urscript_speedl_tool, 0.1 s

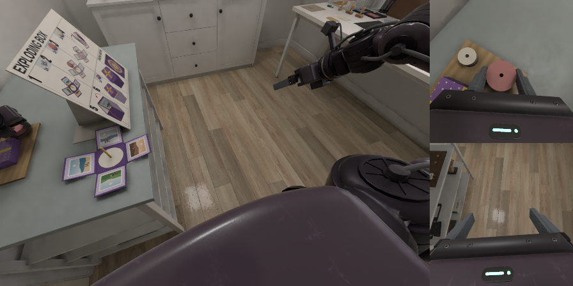R 257 317 477, -31 73 60, 89 0 46, 110. L -695 426 357, -47 78 41, 66 0 75, 54. Base. Camera 455, 0 82 57, 100 0 0

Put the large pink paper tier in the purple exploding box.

speedl(in_tool([0.000, 0.000, 0.000, 0.00, 0.00, 0.00]), a=5) # right
rq_move(0) # right
speedl(in_tool([0.056, 0.019, -0.156, -0.05, -0.01, 0.07]), a=5) # left
rq_move(134) # left
set_base([0.000, 0.000, 0.00])
